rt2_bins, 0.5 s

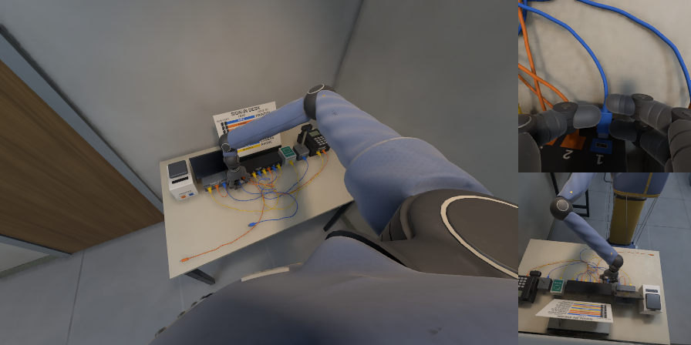R 732 -156 26, 3 -10 -99, -2 99 -11, 6, tips 0 -15 158, 15 10 160, -15 16 160. Base. Camera 128 -34 937, 56 -23 -79, -38 -92 0

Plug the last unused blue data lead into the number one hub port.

0 137 128 128 129 126 128 255 128 128 128 128 128 128 128 128 128 128 128 128
